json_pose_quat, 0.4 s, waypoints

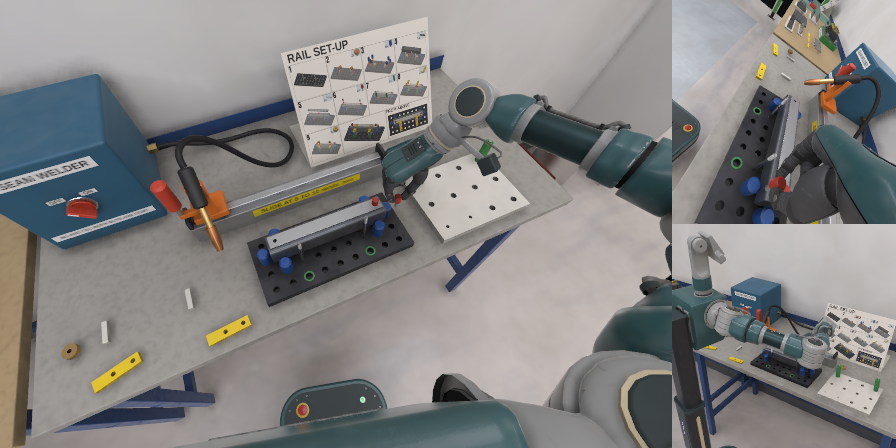R 472 -198 177, 0 -1 -100, -8 100 -1, 3, tips 15 33 124, 16 58 126, 7 45 63, -10 43 56, -22 42 50. Base. Head -9 59. Camera 120 -15 701, 50 -7 -86, -15 -99 0
{"arm": {"position": [0.472, -0.198, 0.177], "rotation": [0.001, 0.039, -0.999, 0.005], "gripper": 0.003, "thumb": [0.015, 0.033, 0.124], "index": [0.016, 0.058, 0.126], "middle": [0.007, 0.045, 0.063], "ring": [-0.010, 0.043, 0.056], "little": [-0.022, 0.042, 0.050]}, "base": [0.000, 0.000, 0.000], "head": [-0.150, 1.035]}

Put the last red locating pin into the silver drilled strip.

{"arm": {"position": [0.463, -0.039, 0.177], "rotation": [0.000, 0.039, -0.999, 0.002], "gripper": 0.000, "thumb": [0.017, 0.047, 0.119], "index": [0.019, 0.044, 0.120], "ring": [-0.011, 0.043, 0.056], "little": [-0.021, 0.041, 0.051]}}
